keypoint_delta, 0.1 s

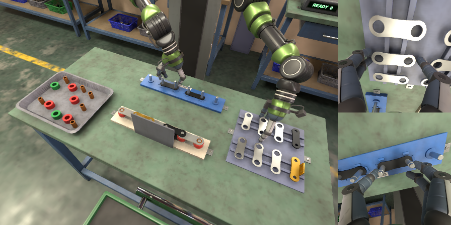R 17 544 620, -4 100 6, -84 -7 54, 63, tips 0 -40 145, 12 46 147, -12 32 146. L 376 577 396, 1 100 2, -39 2 -92, 98, tips 0 58 146, 12 -57 146, -12 -57 147. Base. Camera 1439, 2 78 62, 100 -2 0

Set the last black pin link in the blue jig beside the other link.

R498502500488500509513502493t500509499i500485499m500500500 L500500500498500496502500505t500500500i500500500m500500500 B500500500
